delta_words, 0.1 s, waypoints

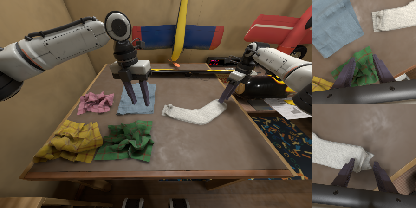R 397 408 450, -11 99 -8, 81 13 57, 54. L -65 305 318, 13 99 -4, 94 -14 -32, 50. Base. Head 0 45. Camera 1227, 0 71 71, 100 0 0

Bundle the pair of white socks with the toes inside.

R left 2 down 9 near 2 cw 1 L right 0 tipaway 0 E501500
